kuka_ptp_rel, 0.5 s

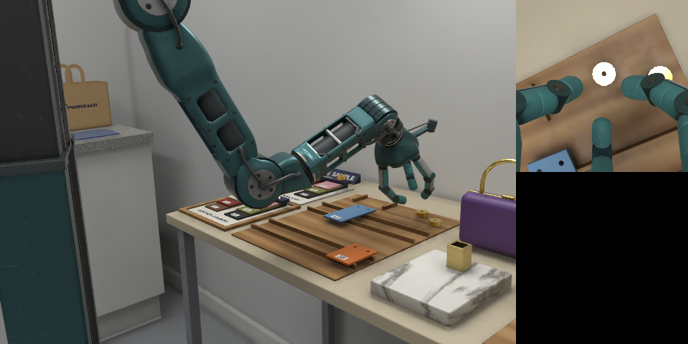R joints -4 20 97 36 -67 122, 615 103 868, 44 8 -89, -49 -81 -32, 38, tips 0 -27 153, 24 14 153, -23 14 153. Torso joints 635. Base. Camera 4 -830 1193, 26 93 -24, 96 -28 -4

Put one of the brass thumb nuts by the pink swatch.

PTP_REL {A1 -0.82, A2 12.51, A3 -17.74, A4 -3.69, A5 -8.33, A6 5.84}
GRIP(37.7)
